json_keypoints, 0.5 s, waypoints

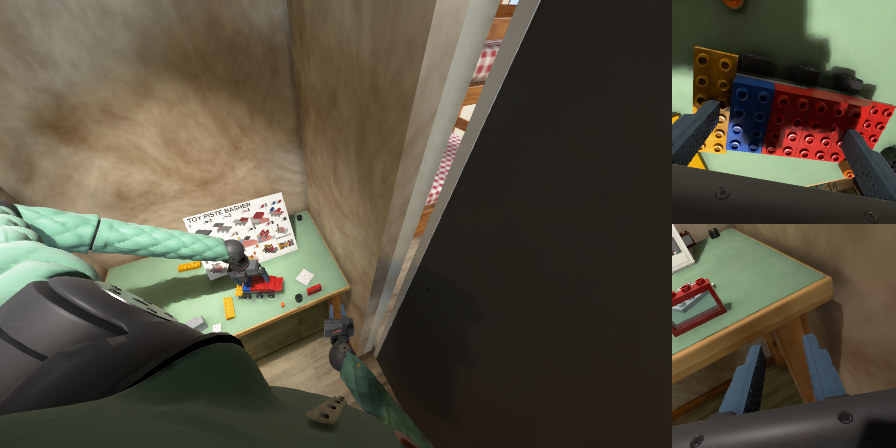R 503 209 -6, 82 47 -33, 48 -88 -5, 35. L 430 562 68, 6 -12 -99, 47 -87 13, 110. Base. Head 25 45. Camera 127 39 912, 64 30 -71, 42 -91 0
{"right": {"points": [404.5, 152.7, 33.0, 490.1, 232.6, -4.8, 516.1, 184.8, -7.7]}, "left": {"points": [423.1, 576.6, 186.9, 460.9, 505.7, 76.5, 399.9, 619.2, 59.3]}, "base": [0.0, 0.0, 0.000], "head": [0.437, 0.786]}

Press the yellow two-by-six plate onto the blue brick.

{"right": {"points": [406.2, 155.0, 31.5, 491.8, 234.8, -6.6, 517.8, 187.0, -9.4]}, "left": {"points": [425.2, 576.6, 181.2, 461.2, 507.3, 69.4, 400.7, 621.1, 54.6]}, "base": [0.1, -0.1, 0.000], "head": [0.434, 0.785]}
